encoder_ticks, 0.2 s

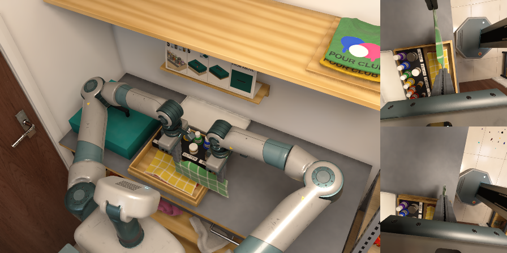R joints 110 18 -93 116 -72 85 -1, 465 -7 197, 0 -1 -100, -99 -12 0, 2. L joints 99 43 -78 130 107 -99 6, 441 179 199, 0 0 -100, -99 -12 0, 2. Torso joints 623. Base. Camera -155 -443 1404, 48 43 -77, 61 -79 -7
3298,2257,987,3365,1229,3016,2037,2,3176,2539,1156,3529,3260,922,2114,2,623,0,0,2048

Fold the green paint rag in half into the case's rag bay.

3305,2182,988,3333,1235,2997,2078,0,3174,2625,1166,3563,3273,908,2064,0,623,0,0,2048
